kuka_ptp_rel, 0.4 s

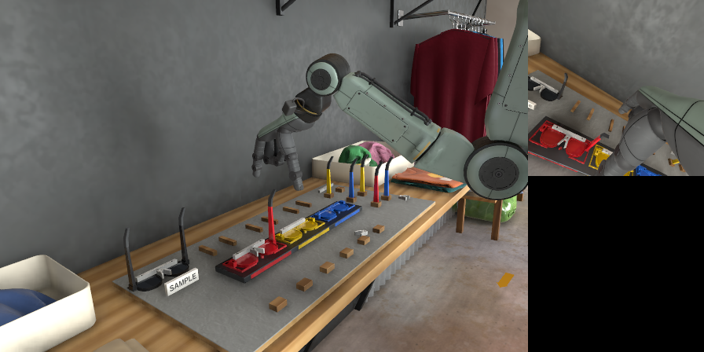R joints -40 6 121 -15 -89 21, 492 296 201, 4 3 -100, 97 25 5, 82, tips 20 -12 148, 20 125 148, 8 53 90, -13 48 79. Torso joints 758. Base. Camera -265 715 436, 86 -44 -26, -47 -88 -5

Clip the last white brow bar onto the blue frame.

PTP_REL {A1 6.88, A2 0.36, A3 -0.50, A4 4.52, A5 1.39, A6 -5.78}
GRIP(66.3)
SET_thumb({thumb_x 0.1, thumb_y 11.2, thumb_z 1.1})
SET_index({index_x -0.2, index_y -12.9, index_z 2.2})
